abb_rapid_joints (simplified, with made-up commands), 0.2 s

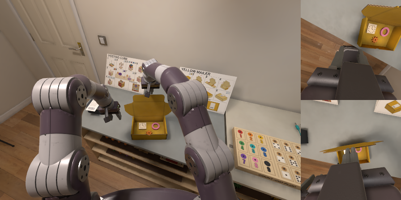R joints -21 45 -3 66 -10 51 25, 625 -6 312, 38 0 -93, 1 -100 1, 4. L joints 4 25 13 98 12 36 -13, 506 195 220, 17 -11 -98, -1 -99 10, 40. Torso joints 739. Base. Camera 25 0 819, 72 -1 -69, -1 -100 0
T_ROB_R: MoveAbsJ [-20.8,44.8,-3.2,66.3,-10.1,51.4,25.1], v10, fine, tool0;
T_ROB_R: g_MoveTo 4.2;
T_ROB_L: MoveAbsJ [4.0,25.3,12.7,97.5,11.5,35.6,-13.2], v10, fine, tool0;
T_ROB_L: g_MoveTo 40.3;
Set_torso [738.5];
Set_base [0.0,0.0,0.0];

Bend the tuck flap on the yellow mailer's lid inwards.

T_ROB_R: MoveAbsJ [-20.9,45.4,-3.0,66.0,-10.2,50.9,25.2], v30, fine, tool0;
T_ROB_R: g_MoveTo 1.2;
T_ROB_L: MoveAbsJ [4.0,25.3,12.7,97.6,11.5,35.6,-13.2], v10, fine, tool0;
Set_base [0.1,-0.1,0.0];
